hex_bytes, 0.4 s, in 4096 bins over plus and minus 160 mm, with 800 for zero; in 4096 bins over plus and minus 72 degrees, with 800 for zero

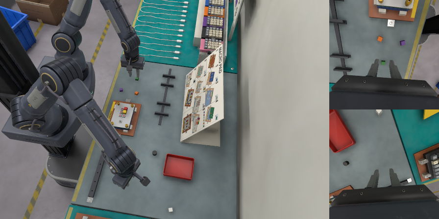R -117 984 290, 0 100 0, -49 0 -87, 30. L -137 1027 860, 0 100 -1, -99 0 16, 30. Base. Camera 1912, 2 85 53, 100 -2 0

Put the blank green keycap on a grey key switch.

7FE7FA7FE800800800BA266D7F697C800800800BA2800800800
